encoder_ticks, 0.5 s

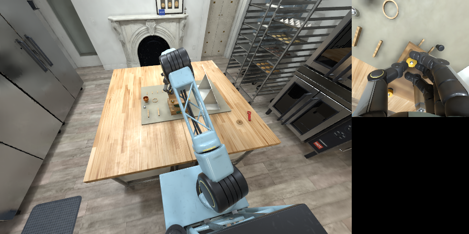R joints -13 54 -19 68 17 61 52, 903 43 1087, 0 0 -100, 51 -86 0, 15, tips 0 -17 174, 30 6 176, 0 21 178, -30 -5 172. Torso joints 645. Base. Camera 15 187 1791, 62 -14 -77, -22 -98 0
1901,2658,1832,2817,2247,2744,2644,15,0,-17,174,30,6,176,0,21,178,-30,-5,172,645,0,0,2048

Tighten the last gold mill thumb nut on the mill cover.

1895,2661,1820,2814,2258,2752,2698,0,0,6,162,30,-4,171,0,3,171,-30,-5,171,645,0,0,2048
